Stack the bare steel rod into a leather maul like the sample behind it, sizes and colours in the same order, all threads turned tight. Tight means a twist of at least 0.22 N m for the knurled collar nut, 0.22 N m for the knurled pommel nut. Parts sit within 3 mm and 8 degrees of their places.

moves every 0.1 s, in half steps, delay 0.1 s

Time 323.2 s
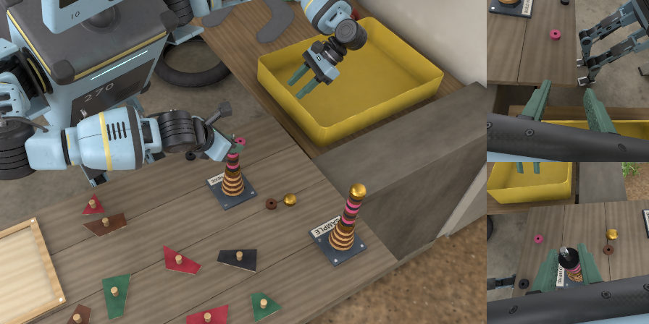C552 R501715427553571548567500426028e397671386 L543734496434571474463500593048e534688572

hold
hold
hold
R500506500500500502513
hold
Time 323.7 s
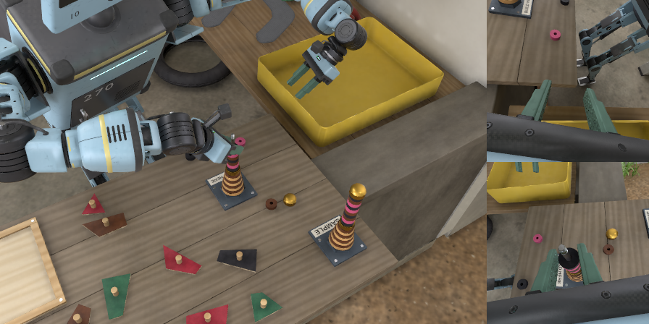C552 R501716427553570548567500426030e397671385 L542734496434571474463500593048e534688572

hold
hold
R492494494 L490502494500500500494
R482488484 L473504484
R469480473 L453508468
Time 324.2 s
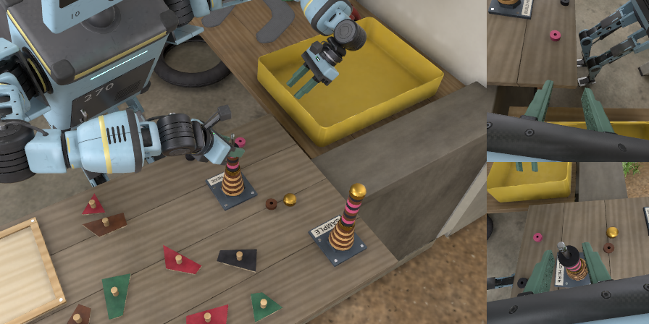C552 R499715426552571547567500426041e395671385 L540734494434571474463500593042e534688572

R458476463 L435512452e503496489
R444482456 L422514441e506492482
R429494454 L414514437e508488473
R421504454 L414516435
R417510455 L414518435
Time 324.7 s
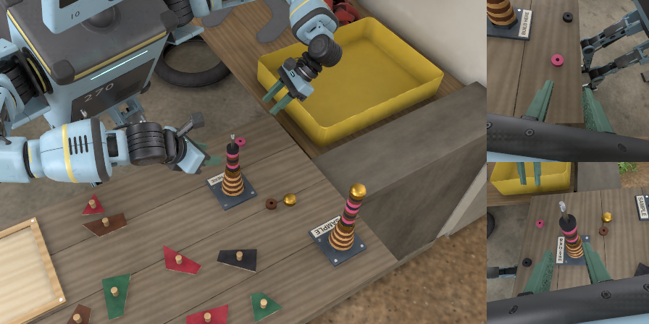C552 R483712415553571547567500426041e378672379 L520738479434571475464499593042e536686566

R415512455e410512485 L424522444
R415512455 L444530458
R417510457 L465532474
R422512460 L483530488
R436510466 L495520495
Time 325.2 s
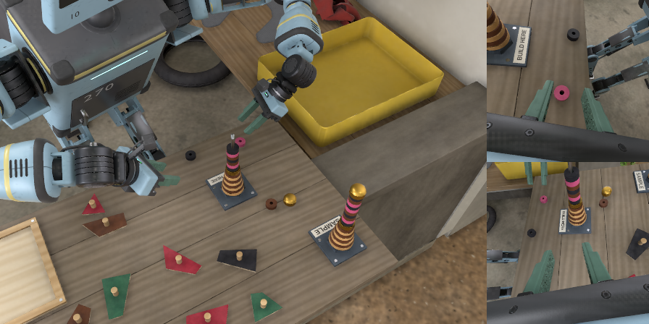C552 R460715403553570547567500426041e355677377 L506745469434571475463499593042e538687558

R453508475
R471504484
hold
hold
R500500500
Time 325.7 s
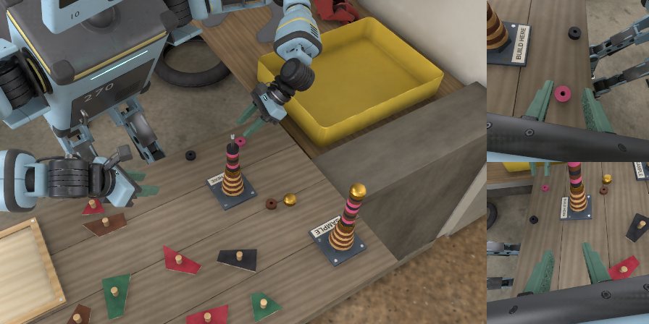C552 R454716400552571548567500426041e348679377 L506746469434571474463499593042e538687557

hold
L495512497
L488530493e502502485
L484542492
L488544493
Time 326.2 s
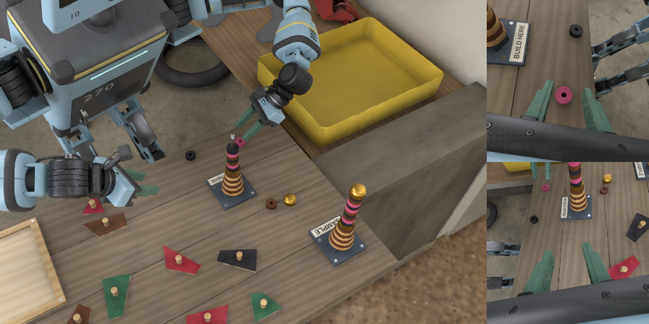C552 R453716399552571548567500426041e348679377 L504751468434571474463499593042e539688555

L493536496e502524493
L498526499e502522500
Re500492502 L500516500e500514502
L500508500
hold
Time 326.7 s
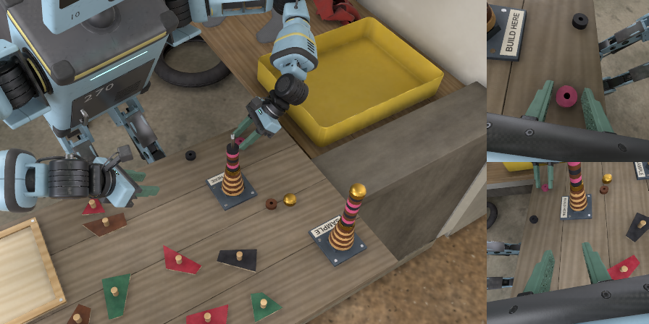C552 R453716399552571548567500426041e348678377 L503758468434571474463499593042e539692554

L500502500
L500500500498500500477
L500500500
hold
hold
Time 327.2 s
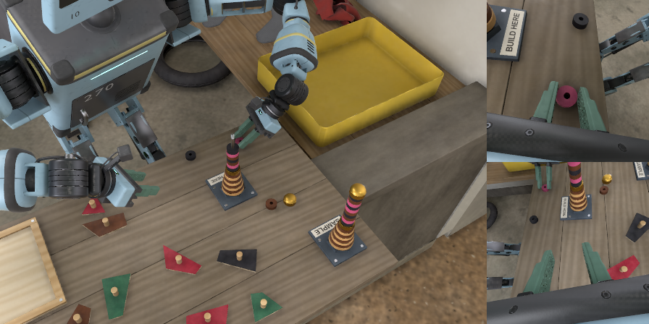C552 R453716399552571548567500426041e348678377 L503758468434570474463500593029e539693554

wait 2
L500482500
L501462498
L502446493
L502438485
L506428466
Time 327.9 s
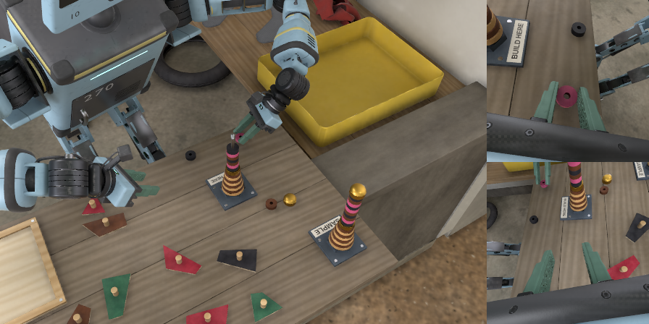C552 R453716400552571548567500426041e348678377 L503749467434570474463500593028e539689555

L510422450502500500500e501462461
L512418441e500458449
L514418439e498464449
L513420437e495464446
L513420437
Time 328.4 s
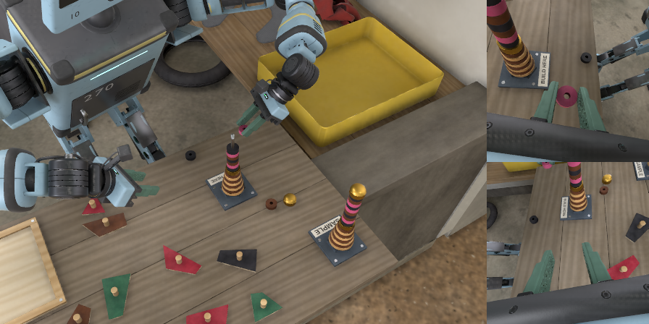C552 R453716399552571548567500426041e348678377 L506728453434571475463499593028e538680541

L511420437500498498500
L511420437e491486438
L509422438e490496434
L504428441e487494437
L491442449e486494444
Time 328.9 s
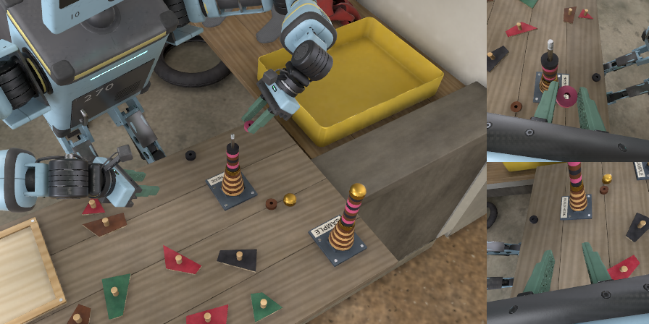C552 R453716400552571548567500426041e348678377 L509706436434571474463500593028e535675524

L482462461e489500457
L481480474
L484490483
L488498493
hold
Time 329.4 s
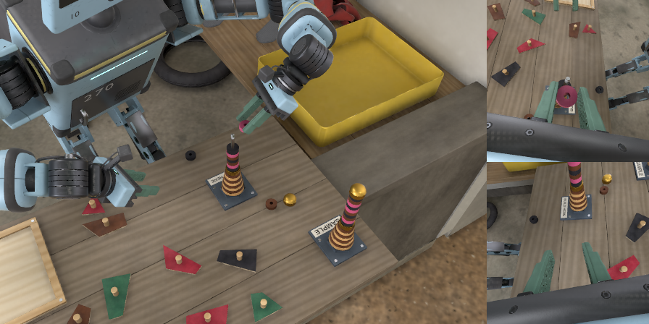C552 R453716399552571548567500426041e348678377 L505699428434571474463500593028e533674517

L500500500
hold
L498500499499500502500
L482502494496500507500
L468502487495500512500
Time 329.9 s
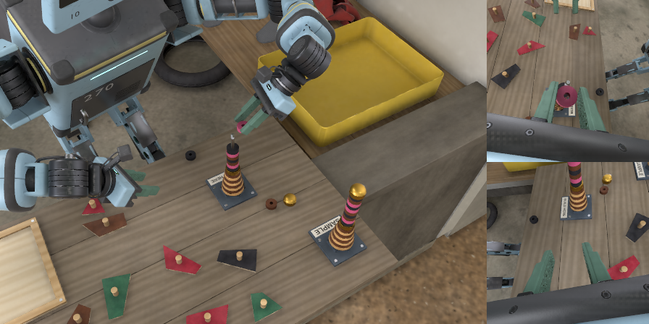C552 R453716399552571548567500426041e348678377 L503699428433569473463500593028e533675517

L468502487495500512500e505526495
L477502491496500509500e505528495
L491504496
L498506499
L500512500
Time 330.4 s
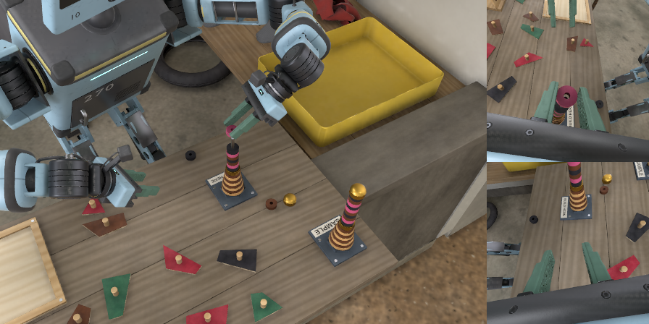C552 R453716400552571548567500426041e348678377 L498700426429564471463500593028e534680517

L500518500
L502518501
L505516503
L505514503493500498500
L502514501491500496500
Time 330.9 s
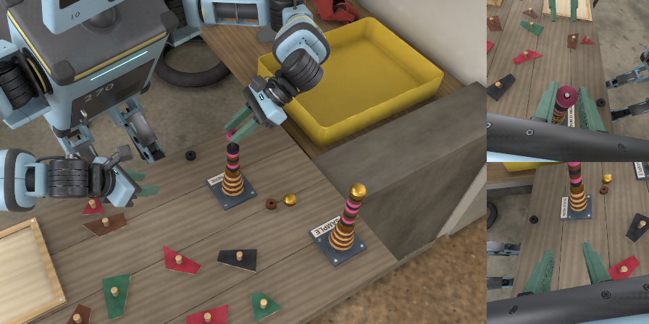C552 R453716399552571548567500426041e348678377 L499704426429564470463502593028e535682518

L502510500505500503500
L501506498518500508500
L500504498509500504500
L498502500495500497500
hold
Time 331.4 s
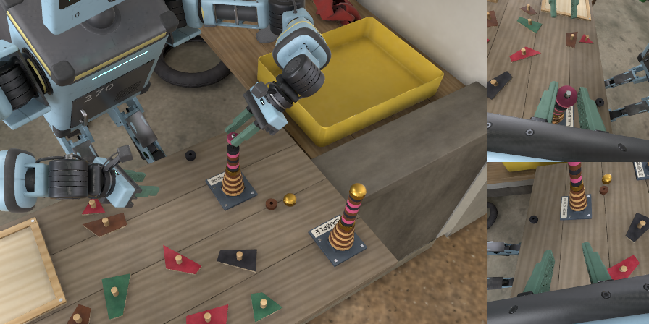C552 R453716399552571548567500426041e348679377 L499706426428564472462499593028e535683517

L500500502
L502500500498500500500
hold
L500500500
L500504500501500498500
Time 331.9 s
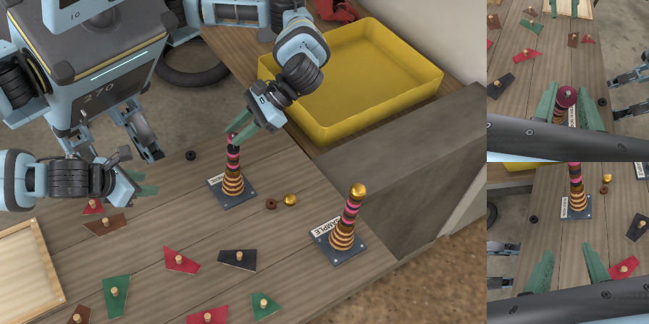C552 R453716400552571548567500426041e348678377 L499706426428563471462500593028e535684517

L498520499503500489500
L495536497508500482500
L495536497
L498524499503500495500
L500514500
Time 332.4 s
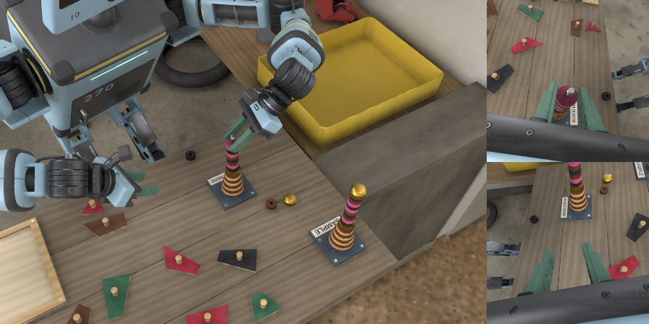C552 R453716399552571548567500426041e348678377 L498712425434571474462500593029e535683516

hold
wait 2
L500504500500500500513
hold
hold
L500500500
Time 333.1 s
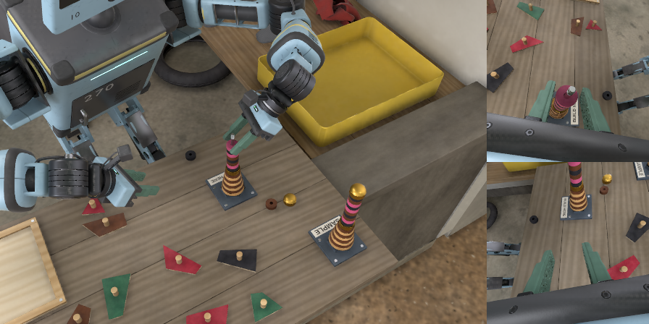C552 R453716399552571548567500426041e348679377 L498713425435571473462500593041e535684516

L509494504e499490506
L525486510
L539480515
L541480517
L541496508
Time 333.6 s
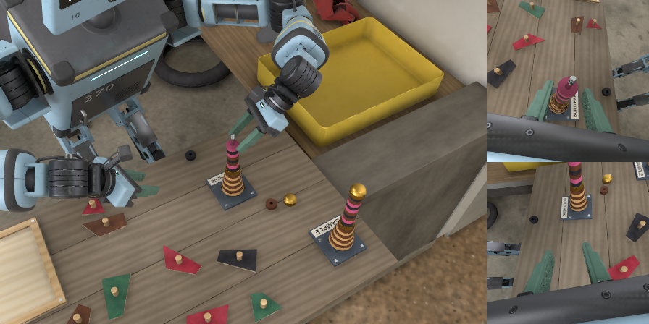C552 R453716400552571548567500426041e348679377 L504710428435571473462500593041e535682519

L542522494
L545552481
L548576468
L548588461e487540448
L548592461e482538443
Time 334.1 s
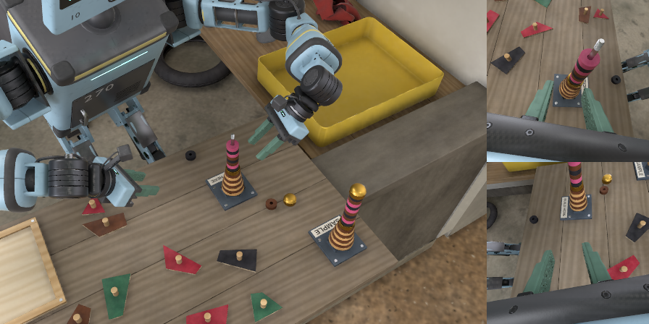C552 R453716400552571548567500426041e348678377 L516722424434571473462500593041e534690511

L543590465500500500500
L535586473
L524570480
L514554488
L505534495
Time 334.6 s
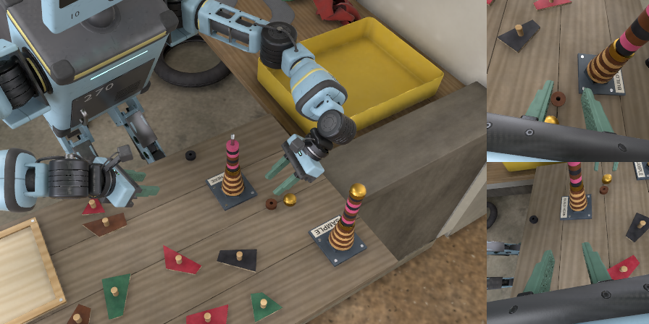C552 R453716399552571548567500426041e348678377 L525743416434570474463500593041e528700499

hold
L500504500
hold
hold
L495518495
L490534492
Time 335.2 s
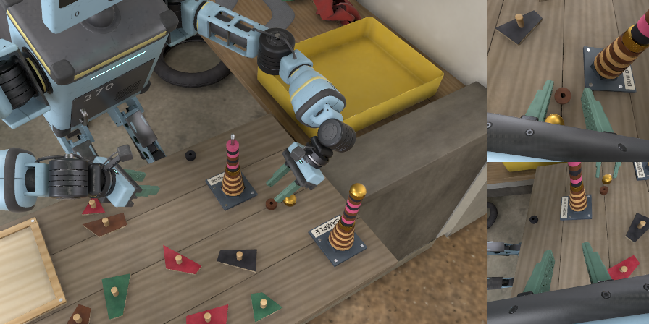C552 R453716399552571548567500426041e348678377 L526747416435571473462500593041e527702499

L490542492
L495538495
L495530497
L498520499
L500512500
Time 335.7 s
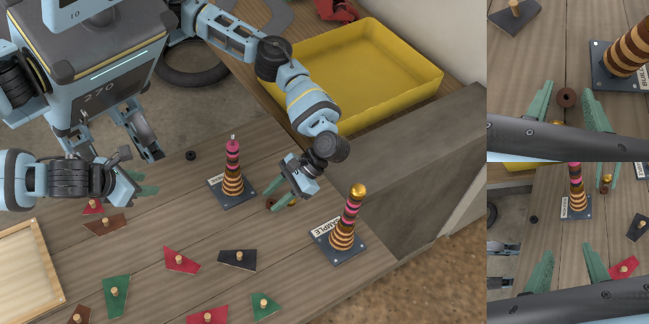C552 R453716399552571548567500426041e348678377 L524756414434571473462500593041e526707497

L500506500
L500502500
L500502500500502500478
hold
L500500500500500500500
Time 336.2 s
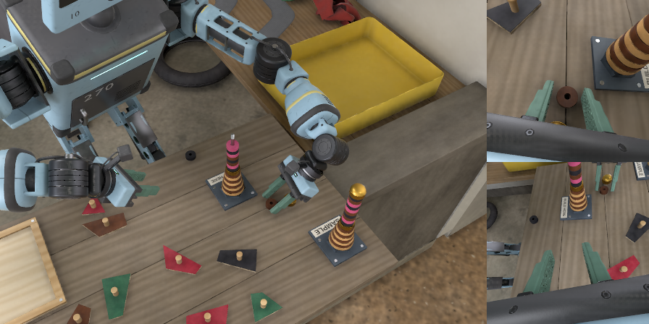C552 R453716400552571548567500426041e348678377 L524758414434571474463500593032e525708496

hold
hold
hold
L500480500
L500458502e511470510
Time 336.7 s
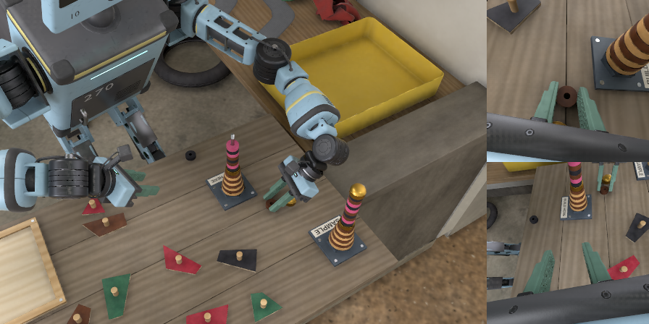C552 R453716399552571548567500426041e348678377 L524756414434571474463500593028e526707497

L498438507500498500500
L491426513500494500500
L484412520500492500500
L479408530500492500500
L474406535500492500500e526448564
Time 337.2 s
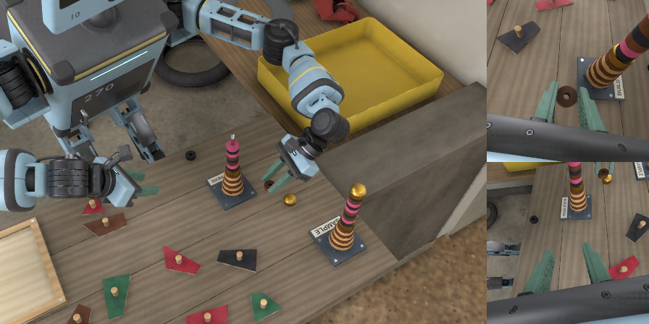C552 R453716399552571548567500426041e348678377 L521736418436571470458500591028e533695508

L472404536500492500500e519446561
Re500500500 L472406536500492502500e513450552
L472406536500492502500
L471408532500492500500
L468412529500492500500
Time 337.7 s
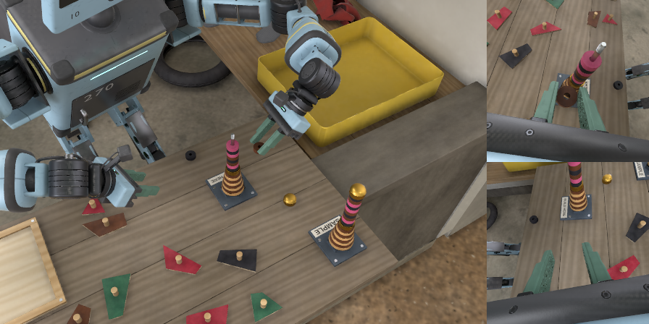C552 R453716399552571548567500426041e348678377 L513710428439571465451500587028e536682522

L467434516500494500500
L468456504500496500500
L472476495500496502500
L477490491
L488496493
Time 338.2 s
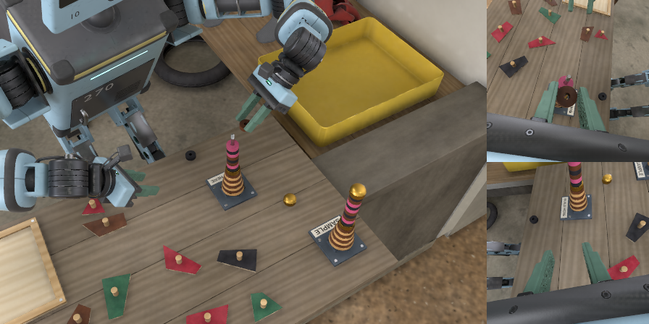C552 R453716399552571548567500426041e348678377 L505699429440570463447500585028e536677525

hold
hold
hold
L483502490495500505500e500500498
L469502481492500510500
L469502481492500510500
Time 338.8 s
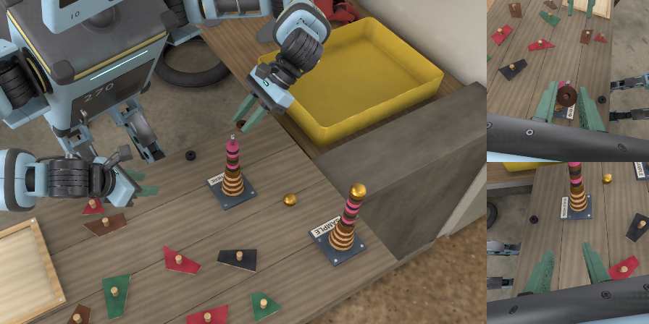C552 R453716400552571548567500426041e348679377 L502699428438568461447500585028e536678524

L480500486494500510500
L490504494
L498508499
L500510500
L500514500
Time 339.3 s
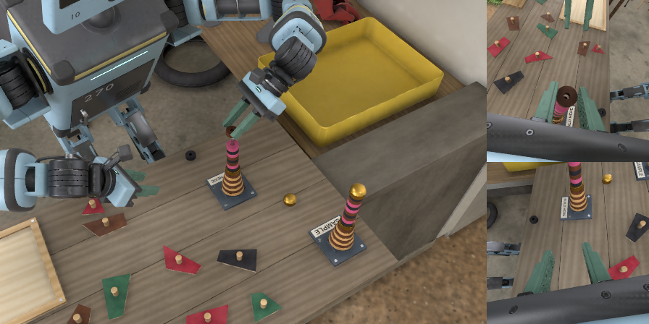C552 R453716400552571548567500426041e348679377 L498700425434563459447500585028e536680523

L502518501
L505518503
L505516503495500495500
L502512501492500494500
L500508502502500501500
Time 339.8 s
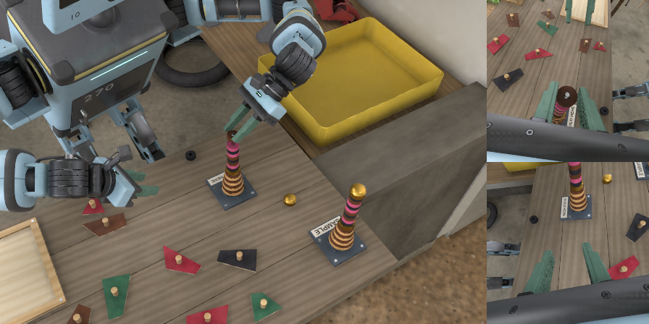C552 R453716399552571548567500426041e348679377 L499704426436564458447503585028e537682525

L500506500515500511500
L500506498510500506500
L500504500497500497500
hold
hold
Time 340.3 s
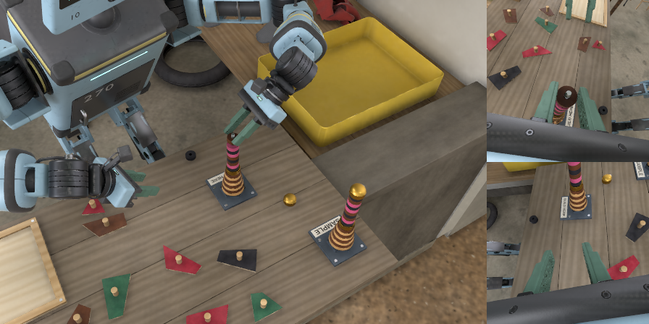C552 R453716399552571548567500426041e348679377 L499706426435564460447500585028e537683524

hold
hold
L498510499504500491500
L495520497510500483500e492476483
L495522497509500485500e493480489
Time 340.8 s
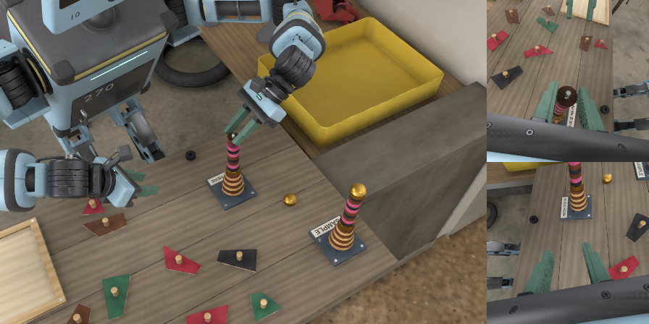C552 R453716400552571548567500426041e348678377 L499707426437567461447500585028e536680522

L498518499e499498494
L500512500e500502502
hold
hold
hold
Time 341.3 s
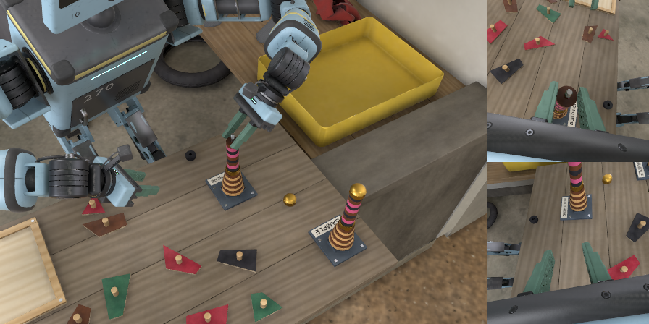C552 R453716400552571548567500426041e348679377 L498709425440571462447501585028e536679522

L500508500500500500513
hold
hold
hold
L502496501
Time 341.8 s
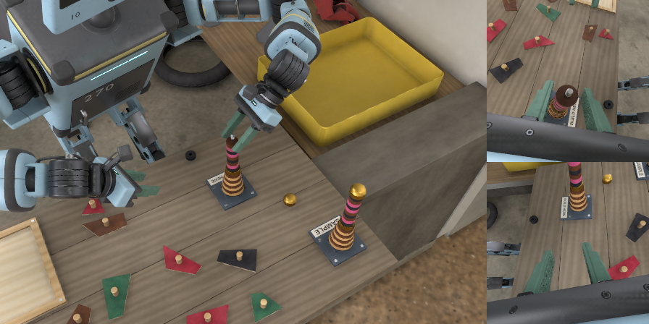C552 R453716399552571548567500426041e348679377 L498710425440571462447500585041e536680522

L517490510
L531482519
L535480524
L530482528
L513494546
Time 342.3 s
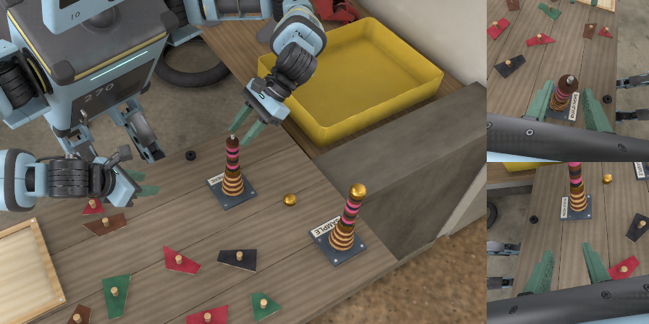C552 R453716400552571548567500426041e348679377 L504707429440571462447501585041e537680527

L494510569
L477524584
L463536585e505510585
L450546574
L441556560
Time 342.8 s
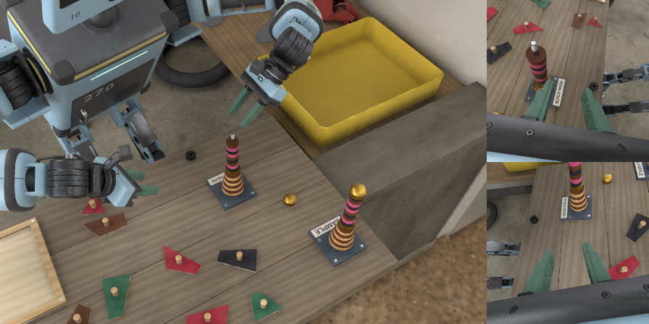C552 R453716400552571548567500426041e348678377 L500712449441571462447501585041e539683547

L432566542
L426572525
L423576513
L425578506
L437578503e503516468
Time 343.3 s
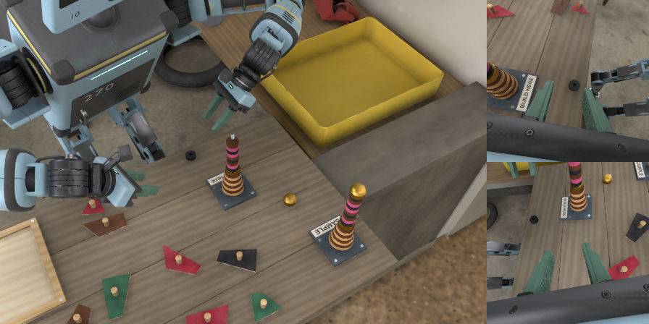C552 R453716399552571548567500426041e348678377 L481731457441571462447501585041e540689549

L449572502e503516472
L467556502e500516475
L484540502e501514485
L496520499e500508492
L500508500e499506496
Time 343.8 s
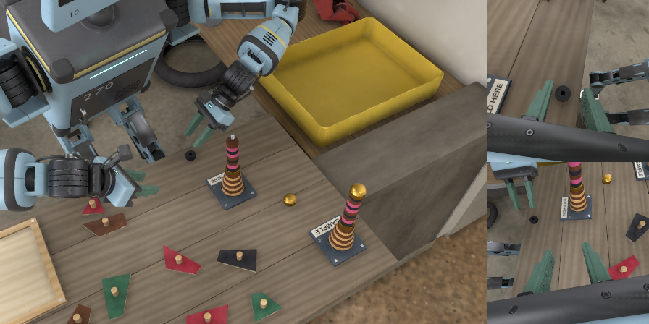C552 R453717399552571548567500426041e348679377 L471747457440571463447500585041e540693544

Le500496502
hold
L500500500
L500502498
L492518494
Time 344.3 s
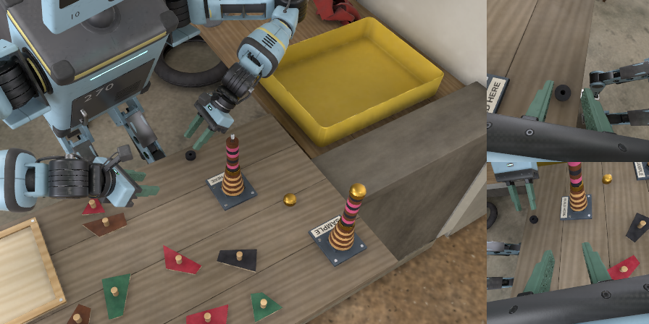C552 R453716399552571548567500426041e348678377 L471747457441571462447500585041e540692543

L486534487500500502500
L486540487
L492538492
L497528497
L500520500
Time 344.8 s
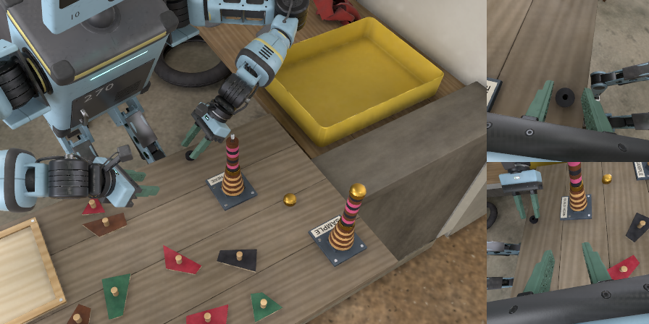C552 R453716399552571548567500426041e348678377 L468755455440571463447500585041e540697538

L500512500
L500506500
hold
L500500500500500500478
hold
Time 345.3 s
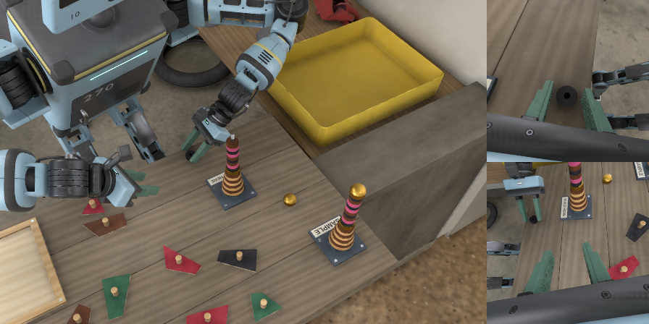C552 R453716399552571548567500426041e348678377 L468758454440571462447500585040e540698538

hold
hold
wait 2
L500480500
L502458500
L510444500e499470511
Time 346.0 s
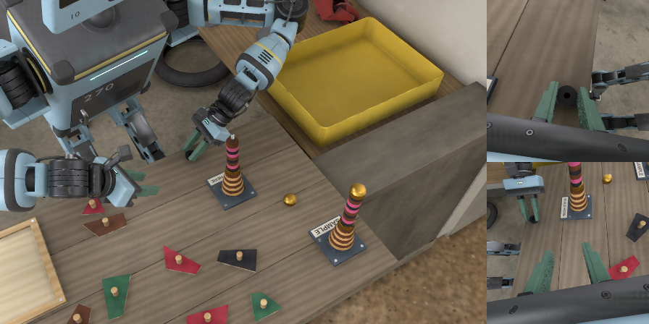C552 R453716399552571548567500426041e348678377 L468755454440571462447500585028e540696539

L520440499500498500500
L542430494500496500500
L562424491
L573420488500496500500
L574422484500496500500
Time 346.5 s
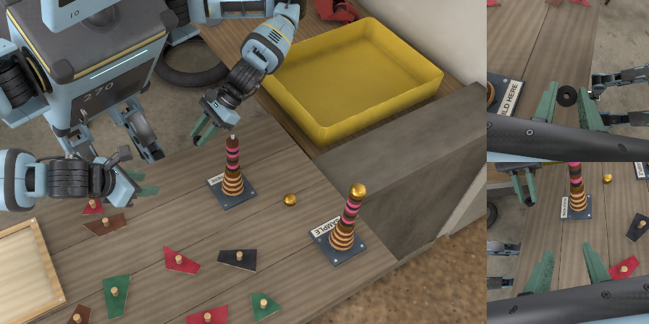C552 R453716399552571548567500426041e348678377 L479736453441571461445500584028e540689546

L572420476500496500500
L568420469500494500500e496468491
L563422462500492500500
L561422454500490500500
L554422445500488498500
